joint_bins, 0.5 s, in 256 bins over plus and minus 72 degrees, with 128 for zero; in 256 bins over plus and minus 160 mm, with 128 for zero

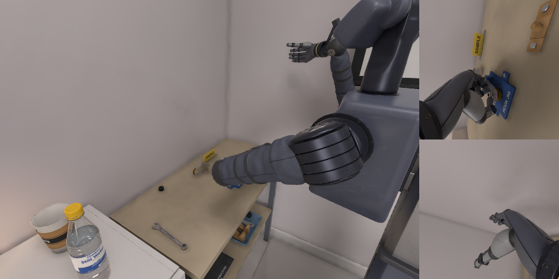R joints 57 61 2 128 38 -95 138, 495 -406 612, 95 30 6, 31 -91 -26, 96, tips 15 -12 123, 21 106 124, 4 106 125, -13 107 122, -28 104 102. L joints 57 -1 -93 83 11 -101 62, 511 -36 30, 14 53 -84, -98 20 -3, 3, tips 18 -33 106, 18 -58 108, 7 -43 74, -10 -40 66, -22 -39 59. Torso joints 698. Base. Camera -45 624 603, 68 -62 -39, -67 -74 -1

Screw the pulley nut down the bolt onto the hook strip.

128 128 128 128 128 128 128 255 128 128 128 128 128 128 128 128 128 128 128 128 128 128 128 141 156 112 157 128 186 94 1 128 126 127 129 130 127 128 128 125 128 128 125 128 128 125 128 128 128 128
